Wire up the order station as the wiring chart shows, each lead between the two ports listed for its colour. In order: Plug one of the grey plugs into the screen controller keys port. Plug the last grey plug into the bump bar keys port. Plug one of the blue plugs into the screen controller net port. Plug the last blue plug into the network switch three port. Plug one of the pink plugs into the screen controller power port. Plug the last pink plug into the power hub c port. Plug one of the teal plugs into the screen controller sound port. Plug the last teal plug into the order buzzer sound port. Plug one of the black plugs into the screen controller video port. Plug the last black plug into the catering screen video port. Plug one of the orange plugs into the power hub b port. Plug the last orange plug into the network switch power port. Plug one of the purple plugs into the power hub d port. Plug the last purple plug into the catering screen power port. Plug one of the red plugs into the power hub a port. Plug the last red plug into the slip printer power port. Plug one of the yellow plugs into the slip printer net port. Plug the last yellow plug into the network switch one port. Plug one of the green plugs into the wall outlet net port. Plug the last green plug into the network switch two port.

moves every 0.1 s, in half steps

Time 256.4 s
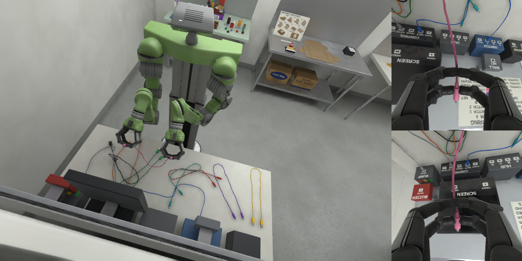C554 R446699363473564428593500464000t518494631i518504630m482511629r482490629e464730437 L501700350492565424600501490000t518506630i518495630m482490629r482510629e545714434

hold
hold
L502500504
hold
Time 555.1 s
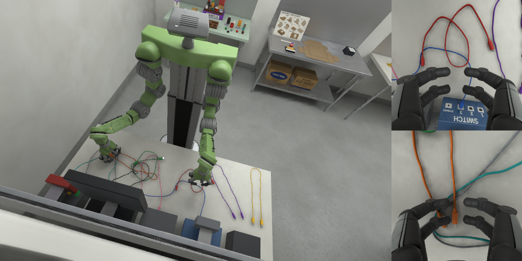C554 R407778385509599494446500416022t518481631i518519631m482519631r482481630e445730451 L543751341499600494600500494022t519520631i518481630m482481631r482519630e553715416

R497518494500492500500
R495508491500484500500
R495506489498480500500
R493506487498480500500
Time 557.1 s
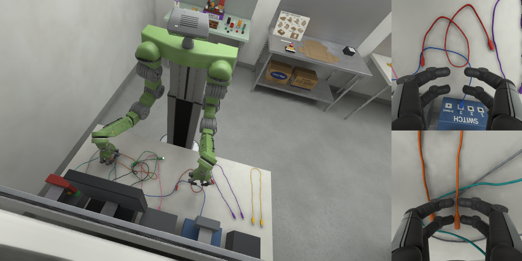C554 R406774381498600500468499405003t518489631i518509631m482513631r482487631e445727446 L543751341499600495600500494023t519520631i518481630m482481631r482519630e552715416

R510466499505494509500t500504500i500495500
R506480501t500504500
Rt500502500i500499499
R500500502500500500500t500502498i500496497m500496498r500504498
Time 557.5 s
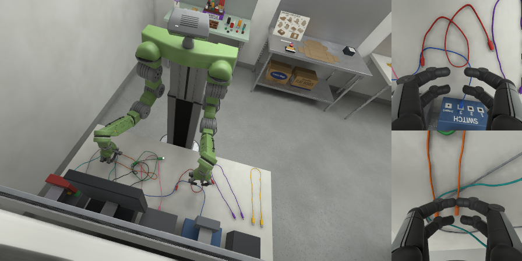C554 R407769381494600502471500404000t518493631i518506632m482513630r482488631e446725446 L543751341499600494600500494023t519520631i518481630m482481631r482519630e552715416

Ri500495497m500496499
R500500502r500504499
R498504502498502500500t500498499i500500499m500501500r500499500
R496510502498504498500t500493500i500508500m500506501r500493501
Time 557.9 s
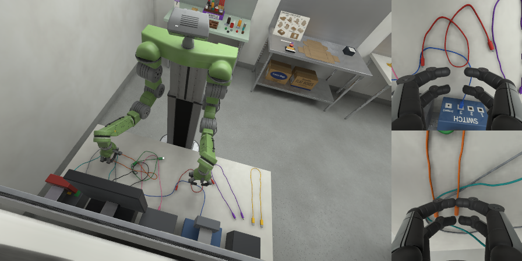C554 R407770381494600501470500405000t518492630i518505631m482510629r482491629e446725446 L543751341499600494600500494023t519520631i518481630m482481631r482519630e552715416

R492516503498508496500t500489500i500514500m500509501r500490501
R487520505499510494500
R487518505498508496500r500495501
R492512503498506498500
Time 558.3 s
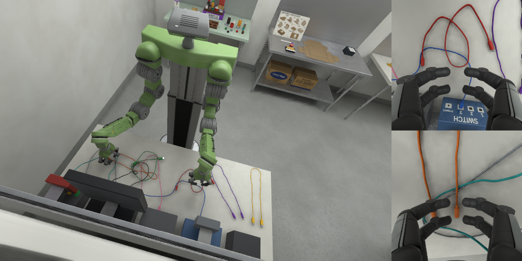C554 R405774381497600501465500406020t518481630i518518631m482518630r482482630e445727446 L543751341499600494600500494023t519520631i518481630m482481631r482519630e553715416

R498506502
hold
hold
R500498502
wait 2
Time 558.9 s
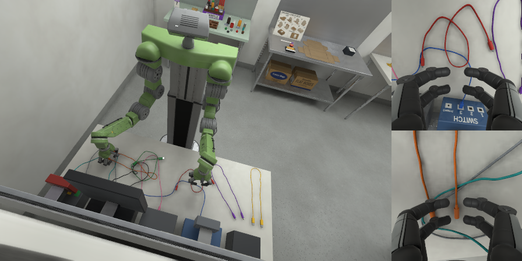C554 R404775381498600501463500407022t518481630i518519631m482519630r482481631e445727446 L543751341499600494600500494023t519520631i518481630m482481631r482519630e552715416

R500512502495500487500
R500526502492500479500
R500530502494500485500
R500526502
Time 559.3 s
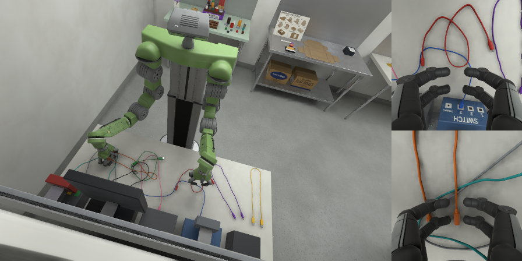C554 R405779381507600497463500407022t518481630i518519631m482519630r482481631e443729446 L543751341499600494600500494023t519520631i518481630m482481631r482519630e553715416

hold
R502504502
hold
hold
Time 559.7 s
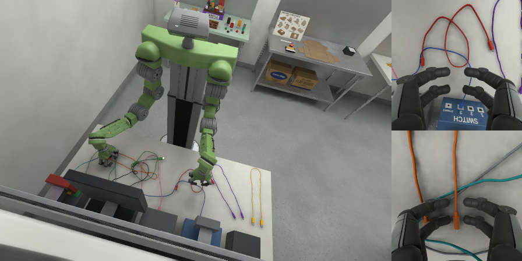C554 R405781381507600497463500407022t518481630i518519631m482519630r482481631e443730446 L543751341499600494600500494023t519520631i518481630m482481631r482519630e552715416

Rt500504500i500497500m500498500r500503500
Rt500506500i500495500m500495500r500505500
Ri500495500r500505500
Rt500504500i500495500m500495500r500505500
